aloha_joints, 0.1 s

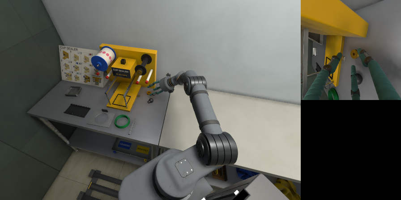R joints 94 -66 78 51 50 52 90, 664 -273 56, 61 39 -69, 18 -92 -36, 59. Torso joints 774. Base. Head -31 48. Camera 7 129 806, 57 -34 -75, -51 -86 0
[1.646, -1.157, 1.358, 0.890, 0.873, 0.908, 1.577, 0.46, 0.774, 0.000, 0.000, 0.000, -0.536, 0.846]

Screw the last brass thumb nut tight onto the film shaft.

[1.594, -1.124, 1.397, 0.858, 0.893, 0.885, 1.588, 0.46, 0.774, 0.000, 0.000, 0.000, -0.536, 0.846]
